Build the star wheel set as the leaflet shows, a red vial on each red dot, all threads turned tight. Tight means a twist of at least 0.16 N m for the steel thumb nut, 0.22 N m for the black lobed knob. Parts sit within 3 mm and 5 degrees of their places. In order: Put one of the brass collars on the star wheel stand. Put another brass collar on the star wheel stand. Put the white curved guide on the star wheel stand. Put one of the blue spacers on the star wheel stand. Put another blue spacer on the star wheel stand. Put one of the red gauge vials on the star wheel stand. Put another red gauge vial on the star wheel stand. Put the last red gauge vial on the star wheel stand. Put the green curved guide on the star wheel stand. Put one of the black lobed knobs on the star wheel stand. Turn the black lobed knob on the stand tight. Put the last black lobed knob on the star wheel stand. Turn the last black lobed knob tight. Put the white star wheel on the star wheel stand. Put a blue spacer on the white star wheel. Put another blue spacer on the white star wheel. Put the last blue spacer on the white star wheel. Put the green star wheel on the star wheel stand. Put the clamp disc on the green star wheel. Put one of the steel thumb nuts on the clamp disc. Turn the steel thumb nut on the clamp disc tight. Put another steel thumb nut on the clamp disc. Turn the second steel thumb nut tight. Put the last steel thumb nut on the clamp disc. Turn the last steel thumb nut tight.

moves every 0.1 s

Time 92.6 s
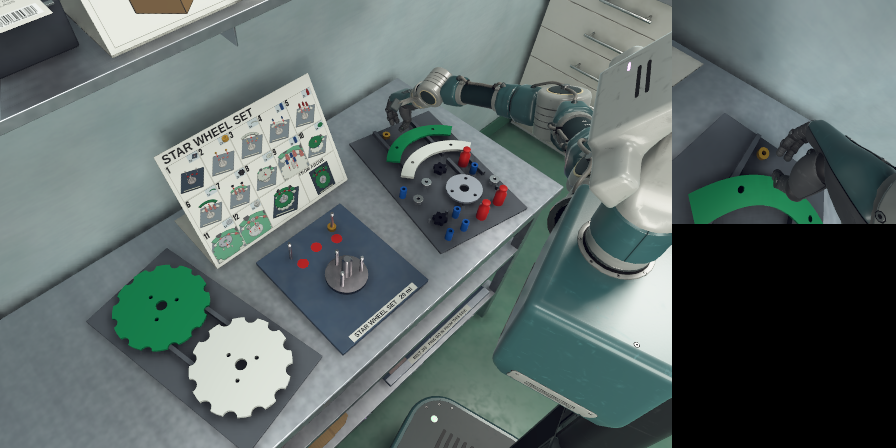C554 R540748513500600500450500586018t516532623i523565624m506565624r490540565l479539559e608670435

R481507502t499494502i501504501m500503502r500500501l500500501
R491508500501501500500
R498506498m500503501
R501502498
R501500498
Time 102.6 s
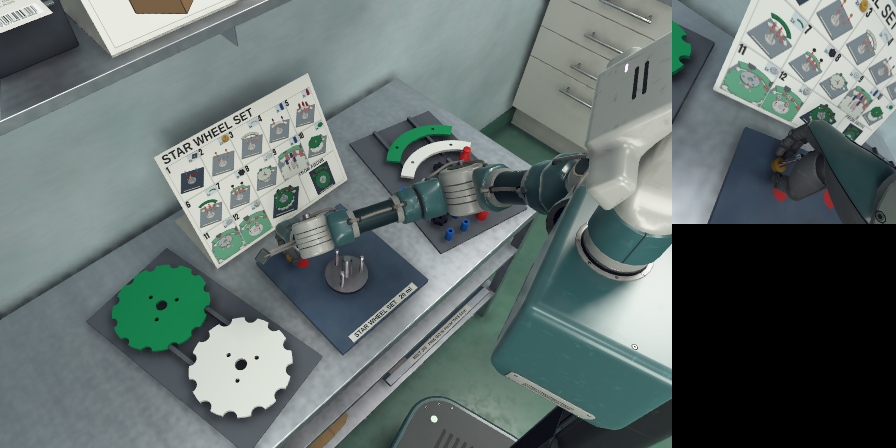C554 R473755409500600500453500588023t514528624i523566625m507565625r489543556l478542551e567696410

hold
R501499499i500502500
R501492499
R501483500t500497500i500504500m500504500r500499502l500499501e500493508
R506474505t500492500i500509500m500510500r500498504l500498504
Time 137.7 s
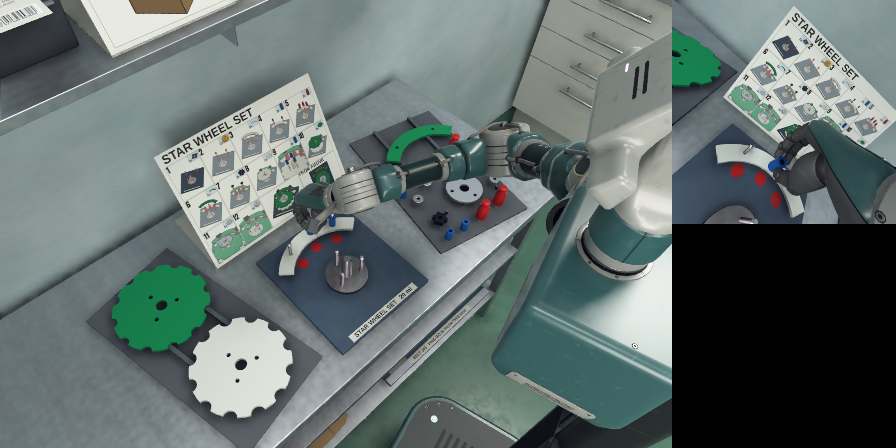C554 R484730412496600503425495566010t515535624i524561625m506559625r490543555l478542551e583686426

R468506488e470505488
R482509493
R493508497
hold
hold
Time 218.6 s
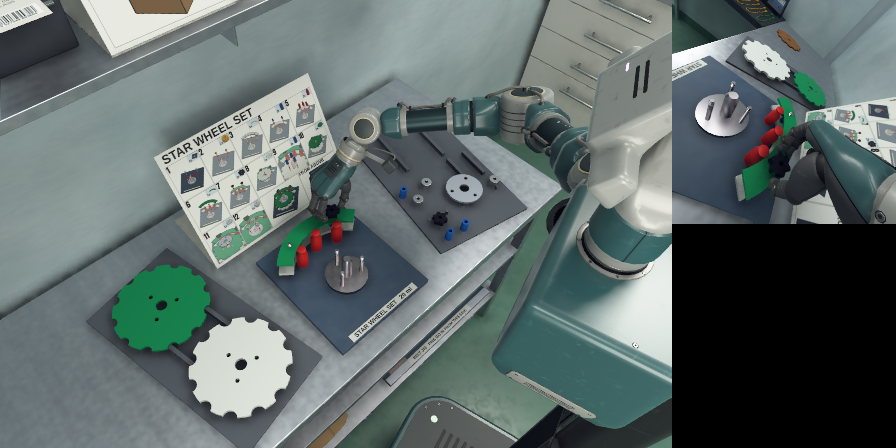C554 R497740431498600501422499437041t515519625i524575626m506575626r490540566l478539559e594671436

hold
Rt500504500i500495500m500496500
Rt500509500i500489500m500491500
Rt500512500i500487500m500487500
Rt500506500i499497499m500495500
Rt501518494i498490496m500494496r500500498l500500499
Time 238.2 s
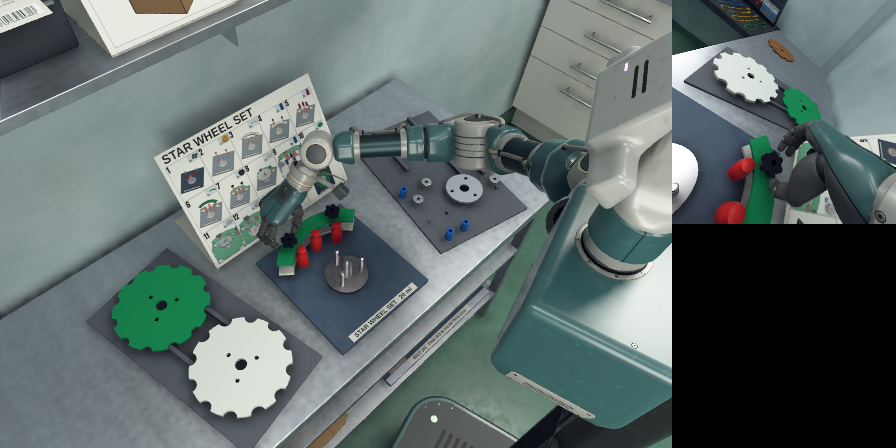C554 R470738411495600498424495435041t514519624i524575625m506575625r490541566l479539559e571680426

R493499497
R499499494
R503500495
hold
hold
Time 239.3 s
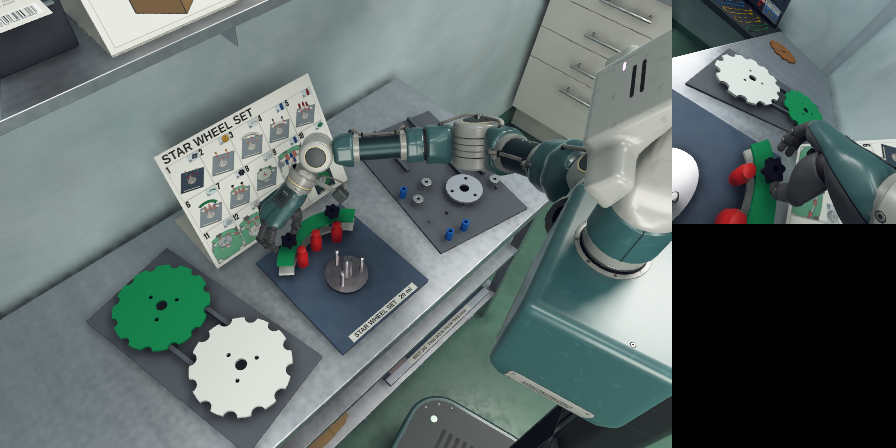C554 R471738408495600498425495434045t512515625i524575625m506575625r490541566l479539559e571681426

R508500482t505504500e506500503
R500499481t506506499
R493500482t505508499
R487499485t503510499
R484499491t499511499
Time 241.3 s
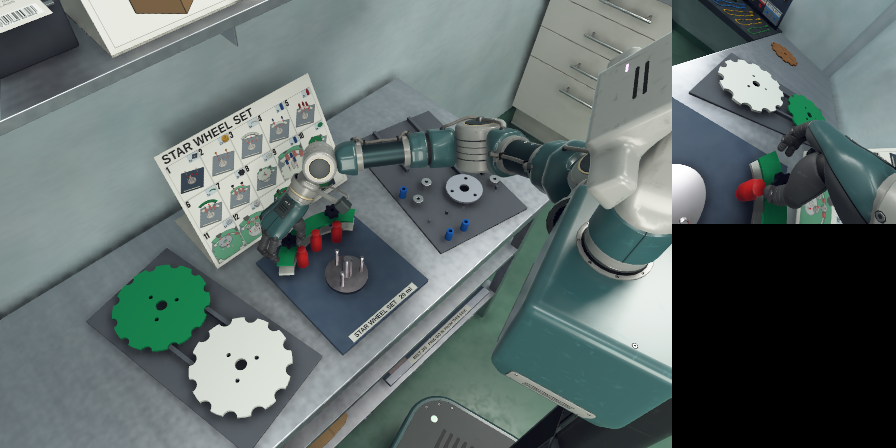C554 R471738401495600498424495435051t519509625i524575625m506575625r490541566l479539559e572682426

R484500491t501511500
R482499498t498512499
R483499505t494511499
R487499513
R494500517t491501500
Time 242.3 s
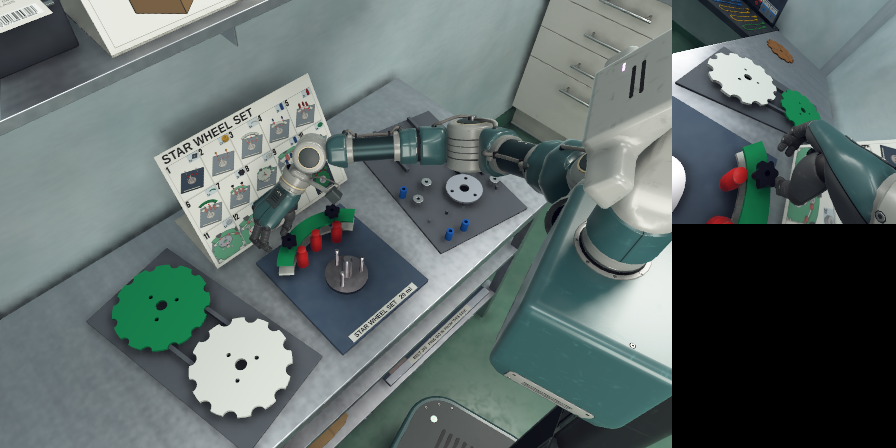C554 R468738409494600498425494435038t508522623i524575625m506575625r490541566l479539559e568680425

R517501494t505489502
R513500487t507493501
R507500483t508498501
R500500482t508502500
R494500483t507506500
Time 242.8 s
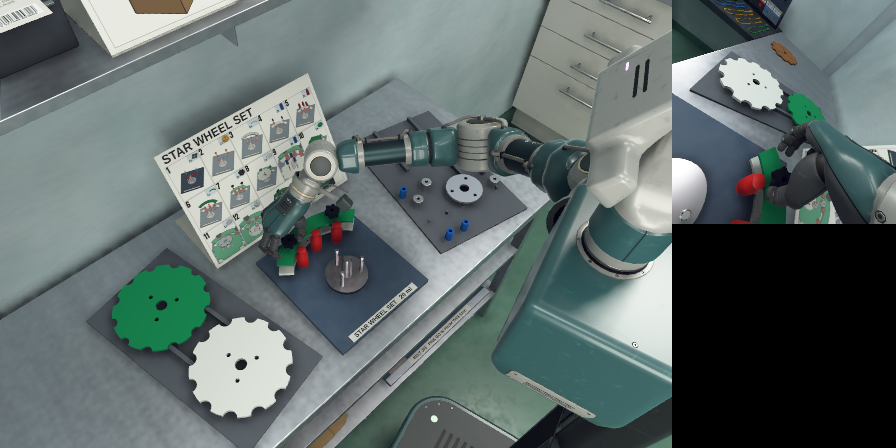C554 R472738403495600498424495435052t515508625i524575625m506575625r490541566l479539559e573681426

R488500486t505509500
R484500490t502511500
R482499498t498513499
R483499505t495511499
R487499513t493507499
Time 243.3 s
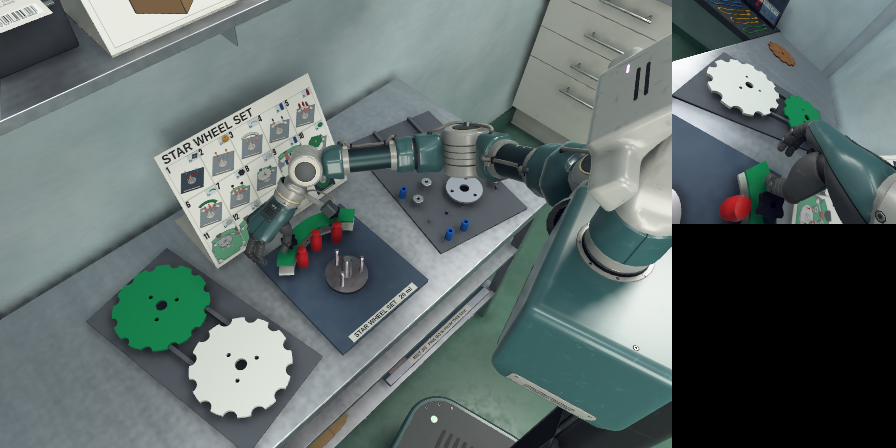C554 R464738400495600498424495435037t522523624i524575625m506575625r490541566l479539559e566682423

R494500517t491502500
R502500519t491498500e499495504
R508500517t492494501
R513500512t495491501
R517501506t499488501
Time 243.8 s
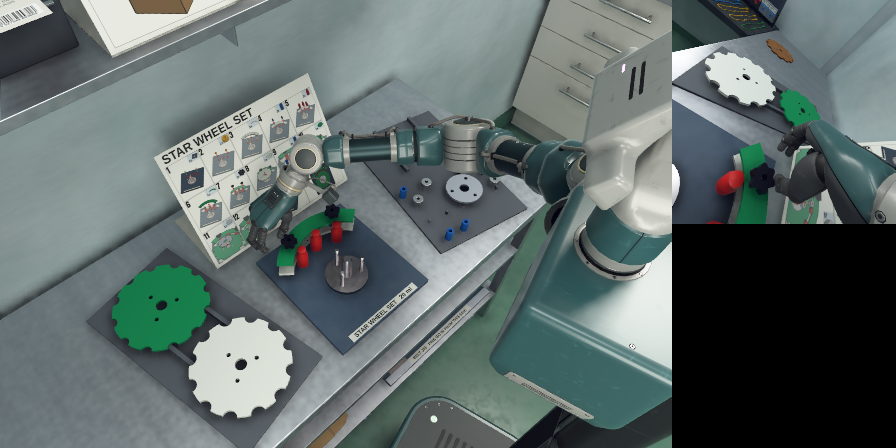C554 R466738408494600498425494435034t509526623i524575625m506575625r490541566l479539559e566680424

R518501499t502488501
R517500494t505489501
R512500487t508494501
R507500483t509498501
R500500482t508502501
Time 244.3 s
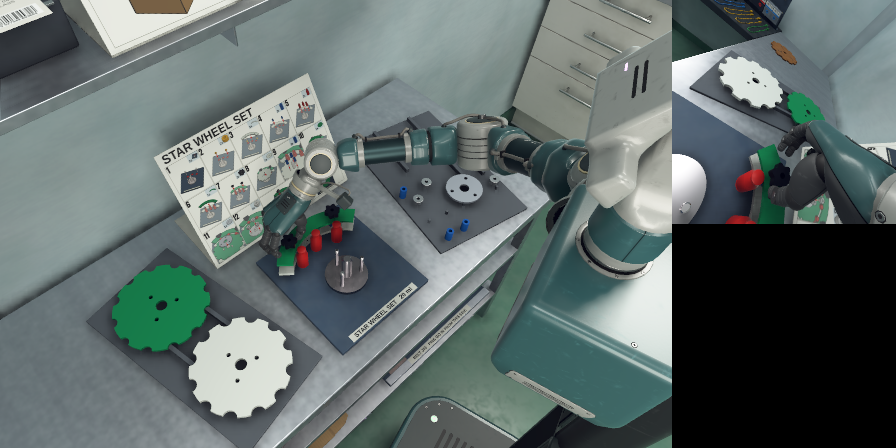C554 R472739404495600498424495435050t514510624i524575625m506575625r490541566l479539559e573681427

R494500484500500500500t507506501
R488500486t504509500
R484500491t501511500
R482500498t497512500
R483499505t494511499
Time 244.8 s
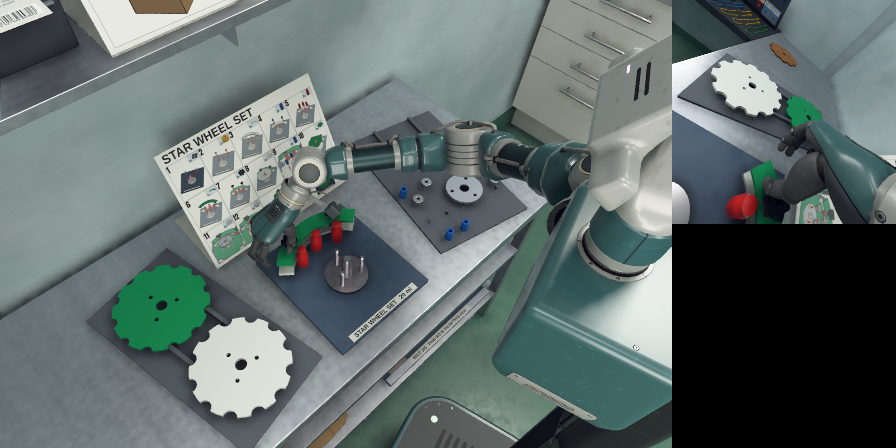C554 R466739399495600498425495435040t524520625i524575625m506575625r490541566l479539559e567682424

R487499513
R494500517t491502499
R502500519t492498500
R508500517t493494501
R513500512t496491501
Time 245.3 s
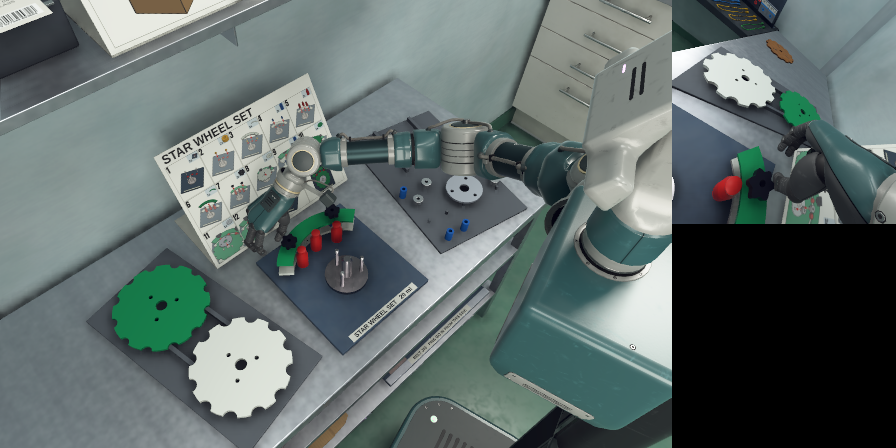C554 R464738407494600498425494435032t511528623i524575625m506575625r490541566l479539559e565681423

R516501507t499489502
R512501503t502488502
Rt505490501
Rt506493501
Rt506496500
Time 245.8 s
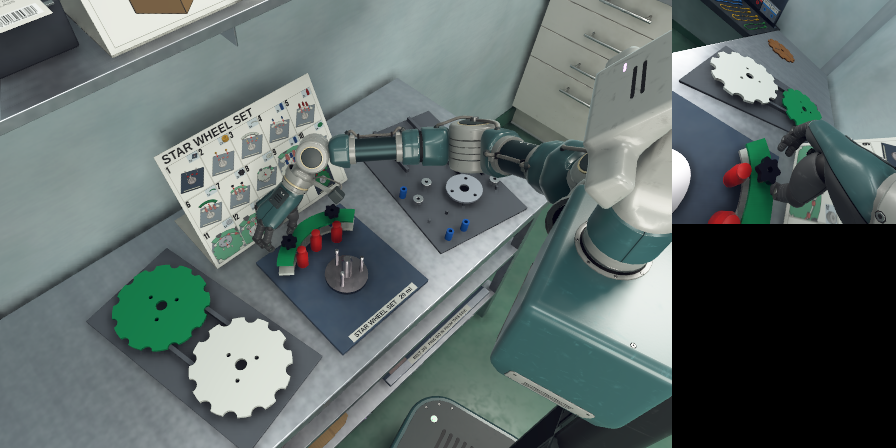C554 R468739409494600498425494434045t511515625i524575625m506575625r490541566l479539559e569681425

Rt507498500
Rt507500500
Rt506502500
Rt506503500
Rt506504500
R502499497t506505500
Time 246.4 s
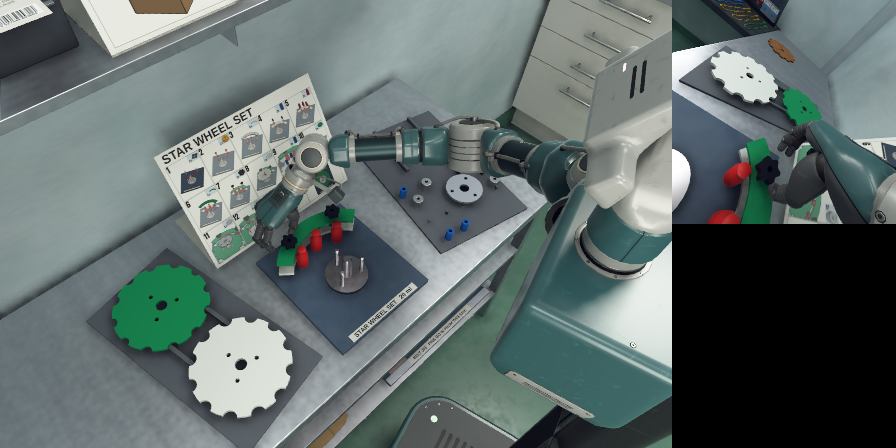C554 R468739409494600498425494434046t514514624i524575625m506575625r490541566l479539559e569681425

R506499495t506505500
R510500493t506506500
R511500490t507507500e508499504
R509499488t507507500
R509499492t507508500
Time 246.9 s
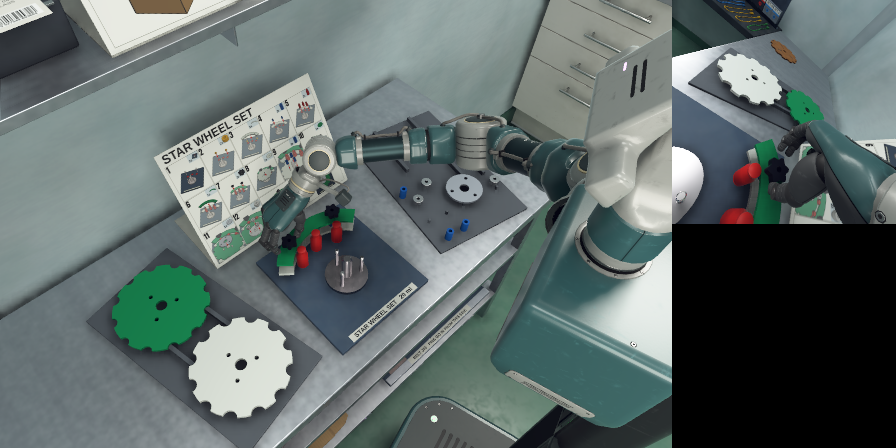C554 R472739407494600498425495434046t514514625i524575625m506575625r490541566l479539559e573681427

R509500496500499500500t504505500
R505500500500494500500t499508499i500497500m500497500r500500499l500500499
R501500502501490499500t496499500i500500501m500500501r500499500l500499500
R498499503501486498500i500501500
R498499503502484498500m500501500r500500501l500500501
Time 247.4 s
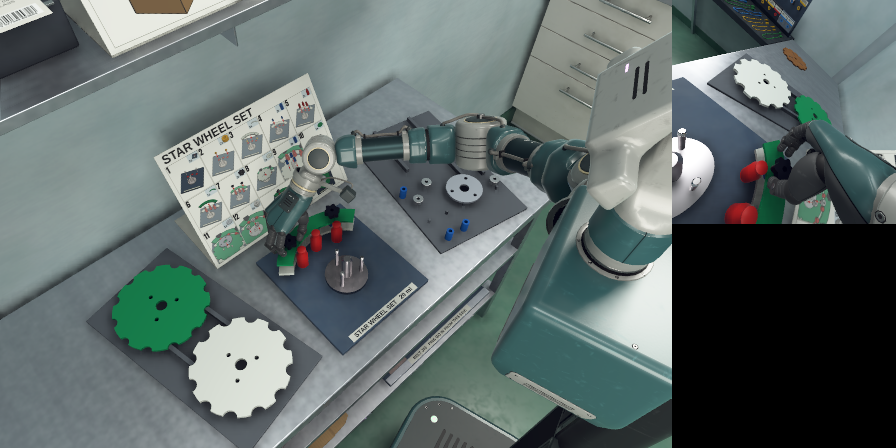C554 R474739407496600498434496425040t517519625i524574626m506574626r490540566l479539559e571680426

R498499503502484499500t497499500
R499500501502485499500
R499500501501487499500t499500500
R500500501501490499500t501500500
R500499500t501500500
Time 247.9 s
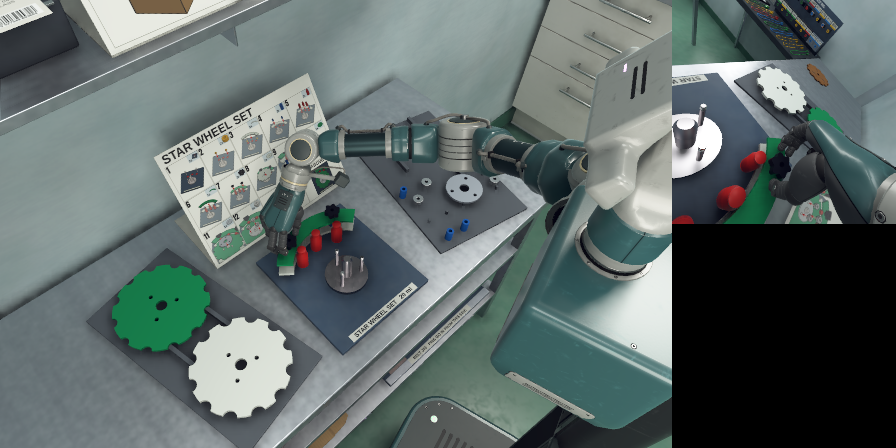C554 R473739409498600500455499411041t514518625i524575625m506575625r490540566l479539560e563679424

hold
hold
R501500498500499500500
R501500498501498500500t500504500i500498500m500497500
Rt500509500i500492500m500492500
R500499499500499500500t500513500i500489500m500488500
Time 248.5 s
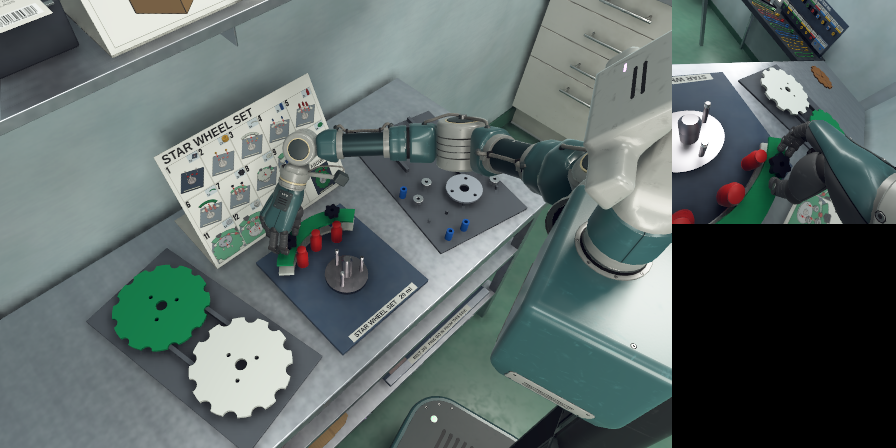C554 R473739409498600501458500409035t515522625i524572625m506571625r490540566l479539560e562678424

Rt500511500i500488500m500492500
Rt501509498i499498499m500496498r500500499l500500499
Rt502525491i498491496m500489494r500500497l500500497
Rt504540482i497483493m499482491l501500497
Rt504541480i497479493m499479490r500500497
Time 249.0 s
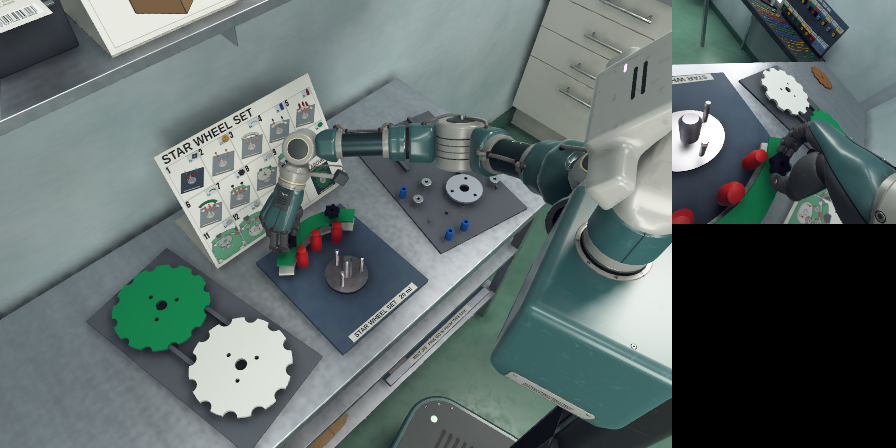C554 R473739409498600501458500409028t515526624i524570625m506570625r490540564l479539558e562678423

R500499498500501500500t505541481i497477493m499477490r500500497l501501497
R500499498500508500500
R500499498501516500500r500500497l500500498
R501499499501520500500t505542480i498479493r500500497l500500498
R500499499500521501500e517501507
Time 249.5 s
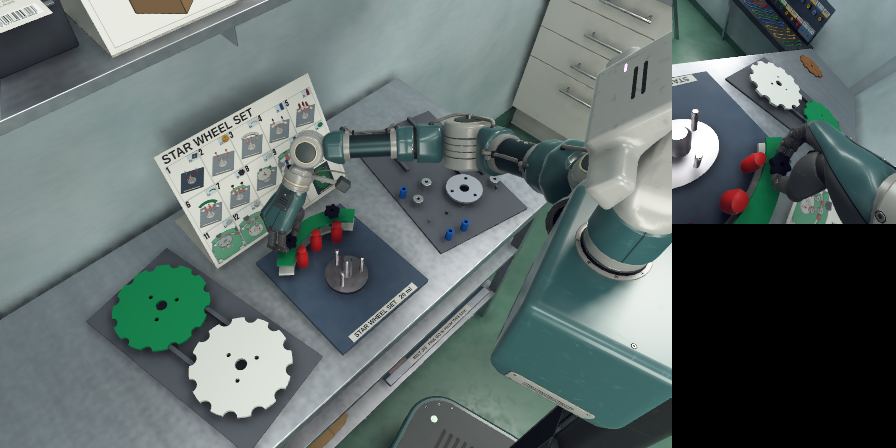C554 R473739409499600501442500418028t513526624i523569625m507569625r491540560l479540554e567679425

R500499499500521501500t507542480r499501497l500501498
R500499499500520500500
R500499499500520500500
R500499499500521500500t509542480r500501499l500501499
R500499499500521500500
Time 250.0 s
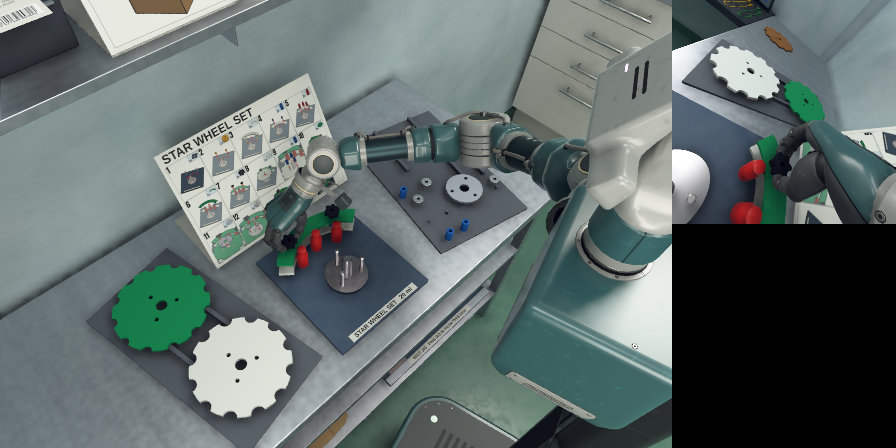C554 R473740409499600501417500445028t512526624i524568625m507570625r490541557l478541552e575680428

R500499500500521500500
R500499500501521500500t511542480m498476490r500501499
R500499499501521500500
R500499500500521500500
R500499500500521500500
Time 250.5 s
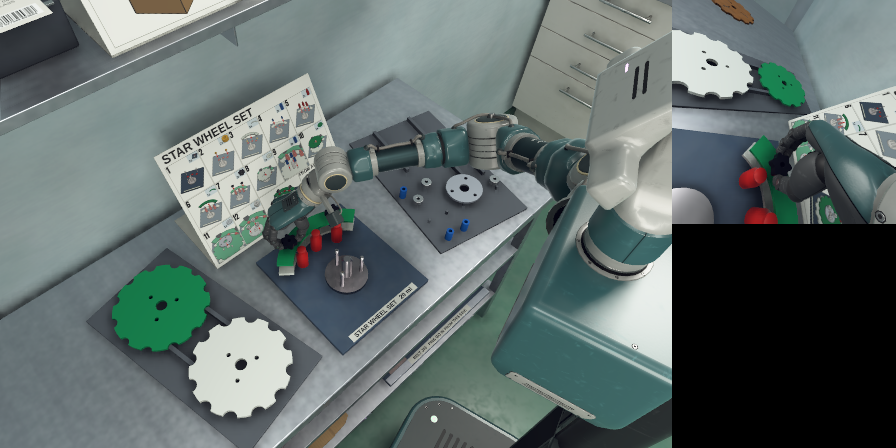C554 R473740409499600502402500478028t511526624i524567625m509570626r490542556l478542551e579682428

R500499499500521500500t513542480m496475489r500501500
R500499499500521500500
R500499500500522500500t515543479
R500499498500520500500i496480493m501482492e498508493
R500499497501513500500
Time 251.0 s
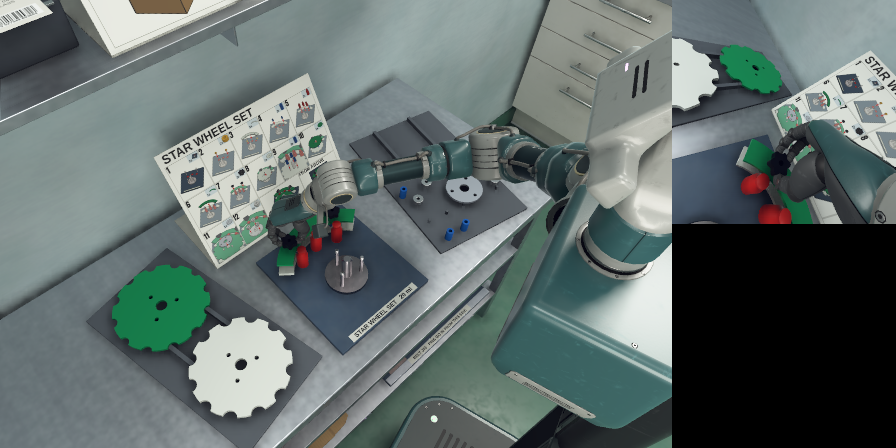C554 R474740410499600501401499512024t511527624i525568625m503564624r490543556l478542551e580686425

hold
hold
Rt516541479i496479492
R500499497500502500500
R500499497500509500500
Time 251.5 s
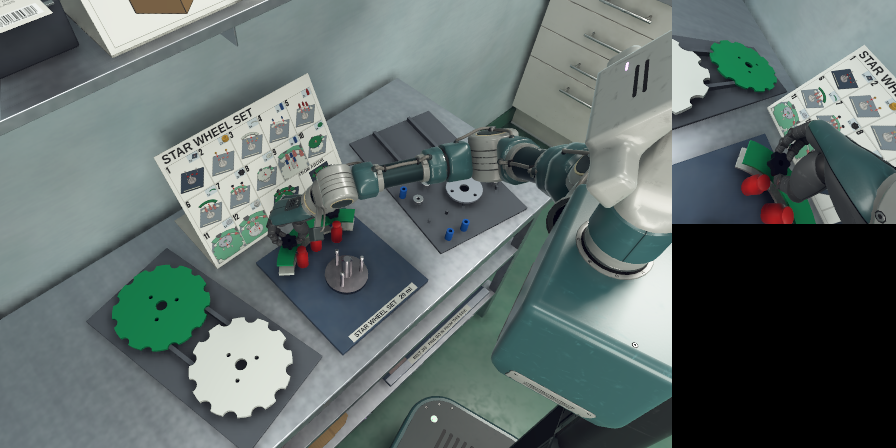C554 R474740410499600502402499520023t510528624i526568625m504565624r490543556l478542551e580687424

R499499497500517499500t517541479i495478492
R499499497500521499500
R499499497500520500500
R499499497500513500500t519542479
R499499497500506500500
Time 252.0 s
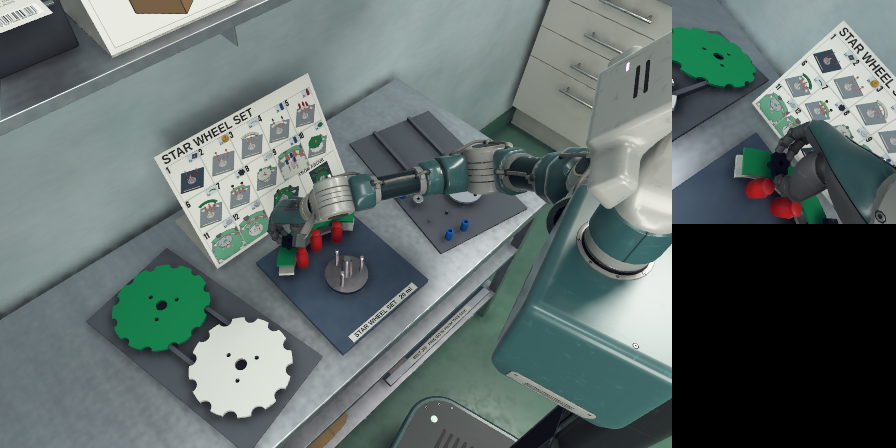C554 R474740409500600502411499545023t509528624i526567625m505565624r490543556l478542551e578691420

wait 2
Rt516533487i496483494m501487494
Rt506512498i498494499m500495499
Rt500499500i500501500m499500500
Rt500499500i500502500m499501500
Rt501499500i500502500m500502500
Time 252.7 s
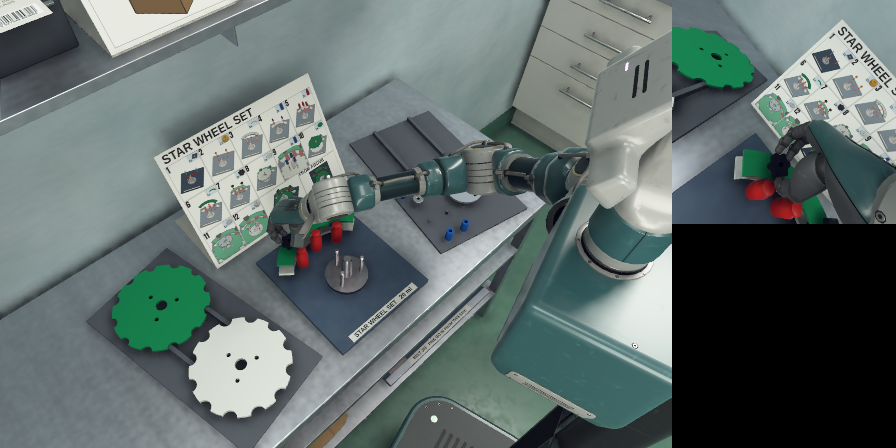C554 R473740409500600502412499547028t507525624i526569625m504567625r490543556l478542551e578692419

Rt502499500i500503500m500502500
Rt503495500i500506500m500506500r500499501l500499501
Rt506492500i499507500m501510500r500500503l500498504
Rt507493500i498504500m502507500r500499504l500499503
Rt504498500i498500500m502502500l501499505
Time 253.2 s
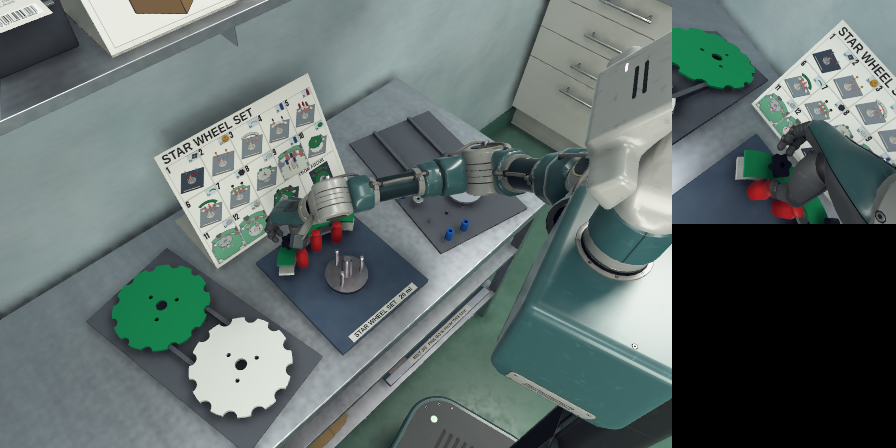C554 R473739409500600502412499547045t514517624i525576625m506576625r490542560l478540555e577692419

R501499499t502498500i499502500m501501500r500497504l501499504
R501494499t500494500i499508500m500507500r500498504l501499504
R500489497500499500500t500488500i500513500m500513500r500498503l500500502
R495488488500497500500t500484500i500516500m500516500r500500502
R489489478500494500500t500483500i500516500m500517500r500500502l500500501
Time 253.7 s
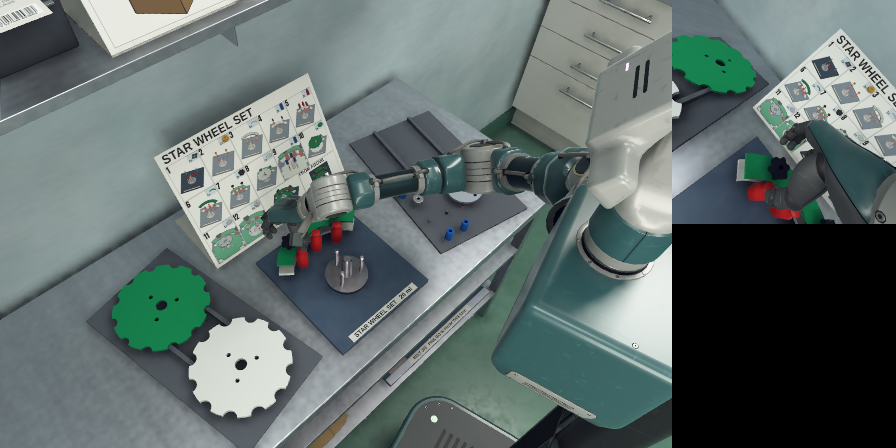C554 R472736406500600502410499545074t514503624i524591625m506591625r490540564l479539559e576691420

R485493470500492500500t501483499i500517499m500517500e482499495
R484496468500491500500t501488499m500512500
R484498467500491501500
R484498466500491501500
R484499466501491501500m500501500
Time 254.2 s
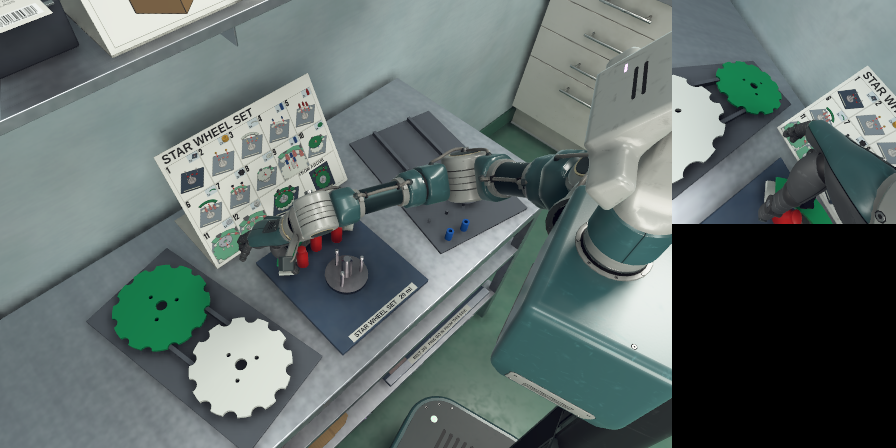C554 R464734390499600502404498529096t516488623i524606624m506606625r490540566l479539560e567692415

R483500467501491500500
R483501466500491500500
R483500466500491501500e480498488
R484501466500491501500
R484501467500491501500
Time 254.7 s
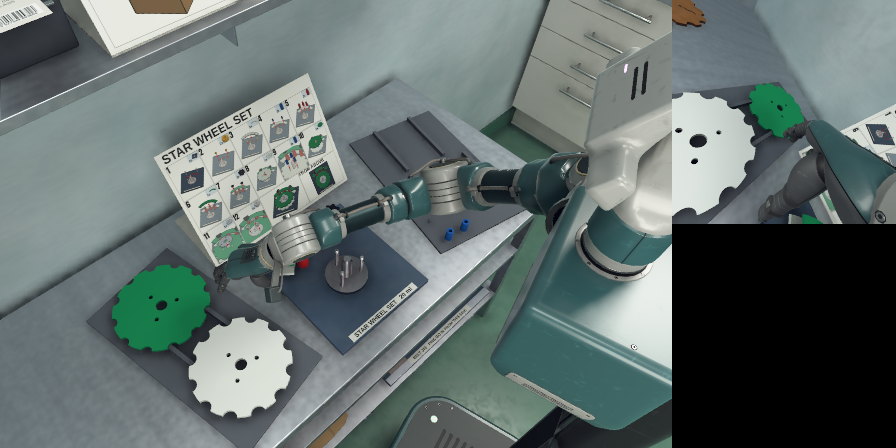C554 R455734372498600502401498513096t516488623i524606624m506606625r490540566l479539560e556692408

R484502467500491500500
R483502467500491501500
R483503466500491501500
R484505466500491501500
R484506467500491501500
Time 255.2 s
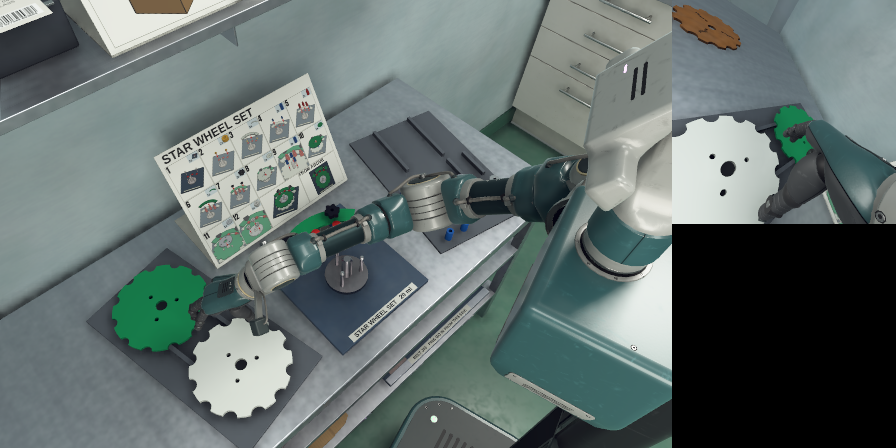C554 R446736355497600502400497497096t516488623i524606624m506606625r490540566l479539560e546692398

R485508468500491501500
R485511469500491500500
R486514471500492500500e483495480
R489517477500494501500e485493485
R493519484500495501500e488492490
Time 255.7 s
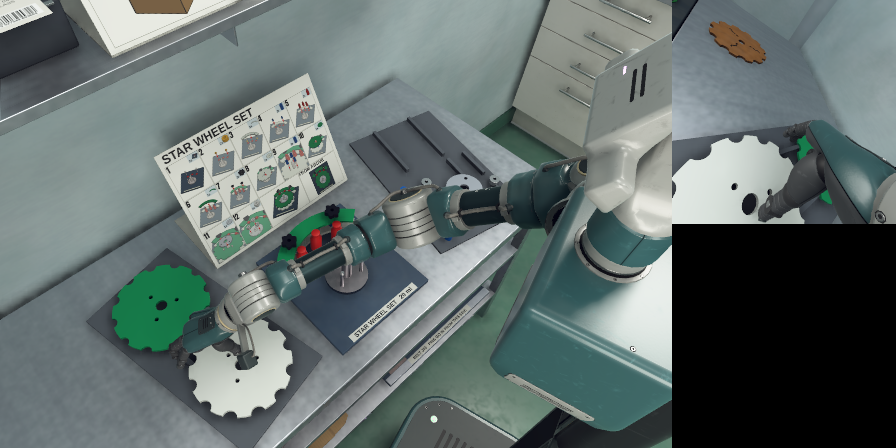C554 R439744341496600502402497482096t516488623i524606624m506606625r490540566l479539560e538690388

R497516491e492494494
R499511496e495496498
hold
R501501500
hold
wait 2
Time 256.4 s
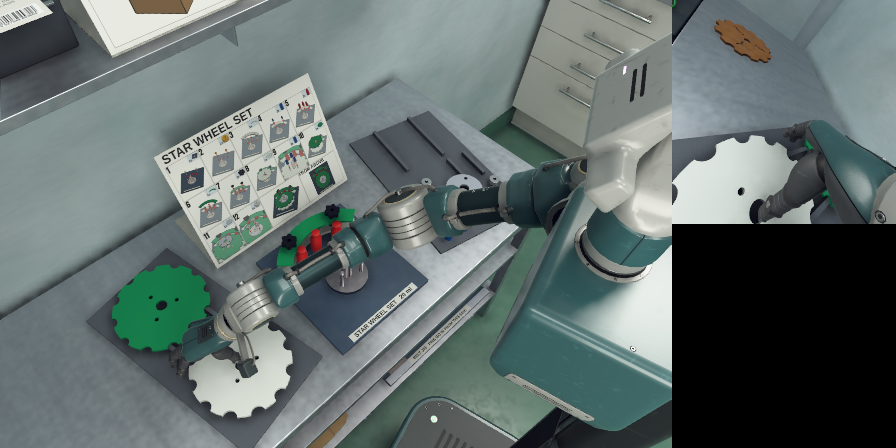C554 R438748339496600502402496481096t516488623i524606624m506606625r490540566l479539560e535688386

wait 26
R500504499499499500500
R500508500e497497499
R500511500e496496499
R500511499e496496498
R501510499e497497497
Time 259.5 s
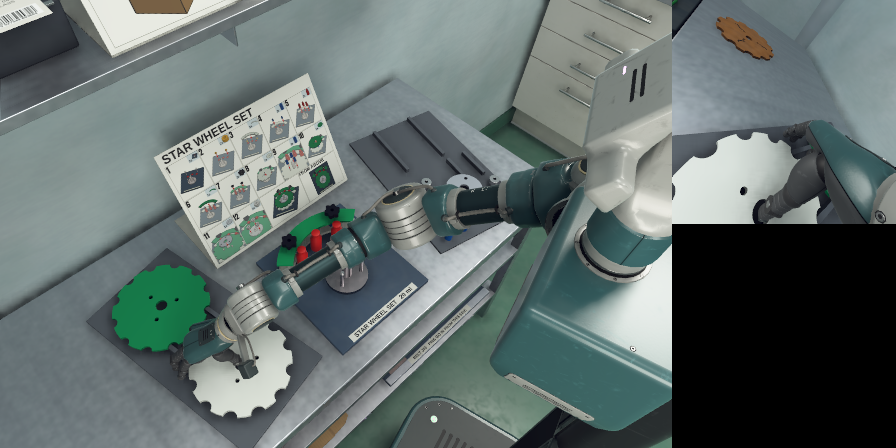C554 R437752340496600501402496480096t516488623i524606624m506606625r490540566l479539560e534687386

R501506499e497496499
R501503499e497496500
Re497496501
hold
hold
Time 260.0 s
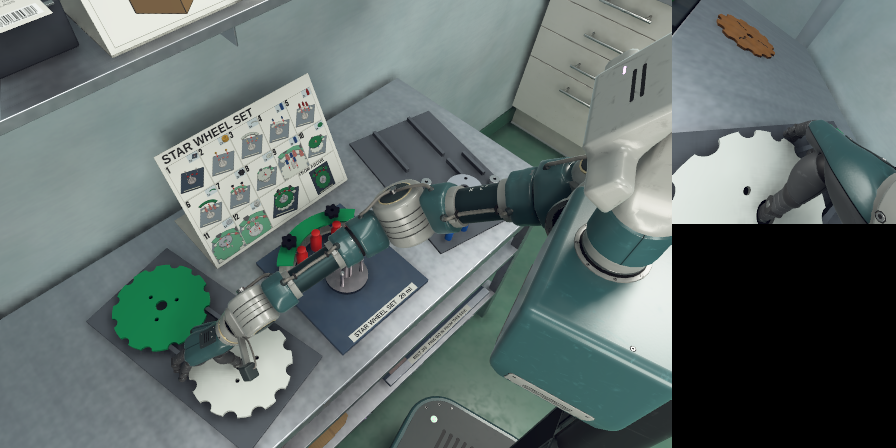C554 R437754340496600501402496480096t516488623i524606624m506606625r490540566l479539560e533685386

hold
Rt499509501i500492501m500495500
hold
Rt500508501i500493501m500495500
Rt500500501i500499500m500495500
Rm500495500
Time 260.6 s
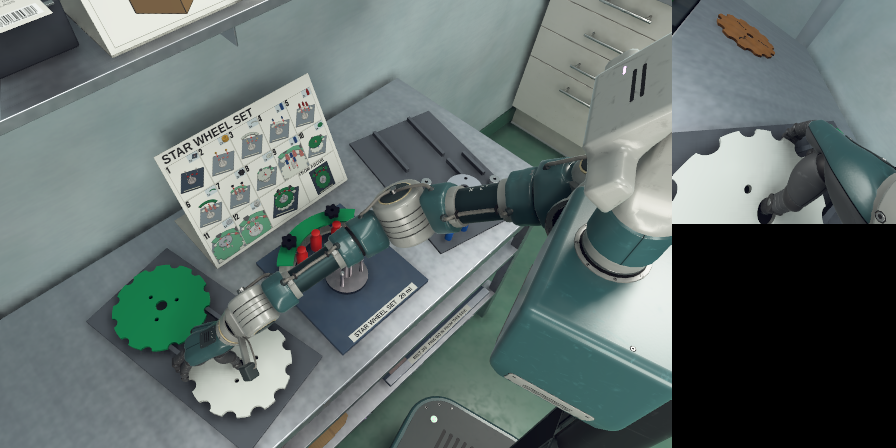C554 R437754340496600501402496480090t515494624i524599625m506600625r490540566l479539560e533685386

Rm500495500
Rt500508502i499496501m500497500r500501500
Rt501527503i499487502m500489500r500501498l500500498
Rt502544500i499479502m500481499r500500497l501500497
Rt502549497i499476501m500477498r500500497
Rt502546497i498475501r500500497l501501497
